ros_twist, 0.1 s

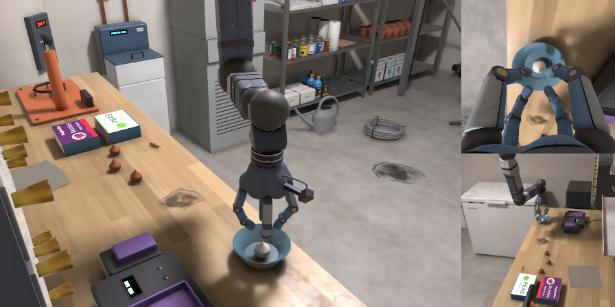R -311 125 89, 0 0 -100, 55 84 0, 36, tips 0 -26 146, 27 0 147, 0 26 146, -25 0 147. Base. Camera -813 525 616, 73 -47 -49, -54 -84 -1

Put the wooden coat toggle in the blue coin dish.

twist: {linear: {x: 0.000, y: 0.000, z: 0.000}, angular: {x: 0.00, y: 0.00, z: 0.00}}
gripper: {position: 0.036}
thumb: {thumb_x: 0.000, thumb_y: 0.000, thumb_z: 0.000}
index: {index_x: 0.000, index_y: 0.000, index_z: 0.000}
middle: {middle_x: 0.000, middle_y: 0.000, middle_z: 0.000}
ring: {ring_x: 0.000, ring_y: 0.000, ring_z: 0.000}
cmd_vel: {linear: {x: 0.000, y: 0.000}, angular: {z: 0.00}}
